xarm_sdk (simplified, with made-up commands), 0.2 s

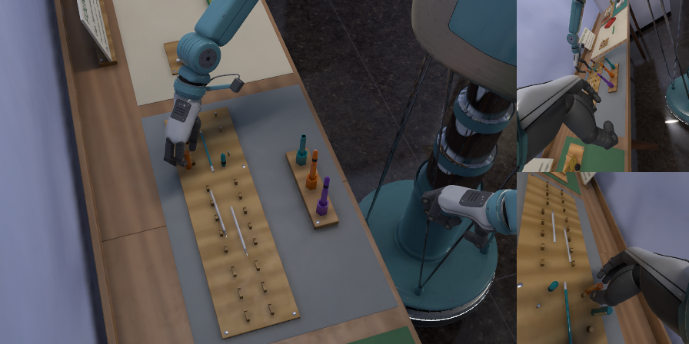R 499 -439 54, -1 0 -100, 98 18 0, 27, tips 15 27 125, 21 69 125, 4 68 125. L 421 99 206, 0 0 -100, 0 100 0, 29, tips 16 -17 107, 16 -77 108, 6 -44 75. Base. Camera 1018 160 1097, -45 -35 -82, -62 79 0
right.set_servo_cartesian([498.9, -438.8, 54.0, -179.7, -0.3, 100.2])
right.set_gripper_position(239)
right.move_thumb(15.2, 26.6, 124.6)
right.move_index(21.4, 69.2, 125.1)
right.move_middle(4.1, 68.0, 125.5)
left.set_servo_cartesian([421.1, 99.1, 205.7, -180.0, 0.2, 179.8])
left.set_gripper_position(254)
left.move_thumb(15.7, -16.6, 107.0)
left.move_index(16.2, -76.8, 107.7)
left.move_middle(6.2, -43.8, 74.5)
base.move(0.0, 0.0, 0.0)

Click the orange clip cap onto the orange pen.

right.set_servo_cartesian([499.0, -438.8, 46.0, -179.8, -0.2, 100.1])
right.set_gripper_position(165)
right.move_thumb(15.2, 31.6, 124.6)
right.move_index(21.4, 65.2, 125.1)
right.move_middle(4.1, 63.0, 125.5)
left.set_servo_cartesian([421.1, 99.1, 205.8, -180.0, 0.3, 179.8])
left.set_gripper_position(258)
left.move_thumb(15.4, -15.9, 106.5)
left.move_index(16.4, -76.5, 107.7)
left.move_middle(6.3, -44.1, 74.0)
base.move(0.0, 0.1, 0.0)
